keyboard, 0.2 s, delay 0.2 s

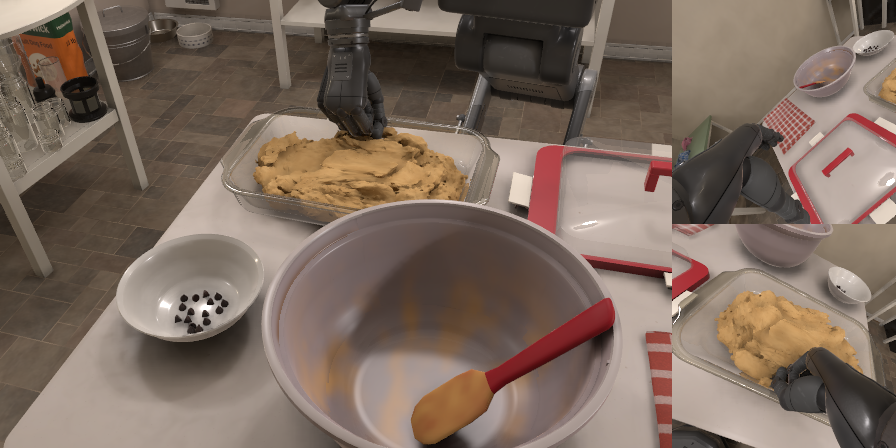R 25 529 858, 29 94 16, -37 26 -89, 0, tips 35 65 102, 20 42 63, 6 40 64, -10 38 59, -22 37 55. L 492 240 673, 0 100 0, 44 0 90, 96, tips 15 12 123, 21 -106 124, 4 -106 125, -13 -107 122, -28 -104 102. Base. Camera 558, -4 64 77, 100 6 0

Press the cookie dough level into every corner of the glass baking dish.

R> a7 f2 w2 thumb 0 0 1 B 0 0 0.1
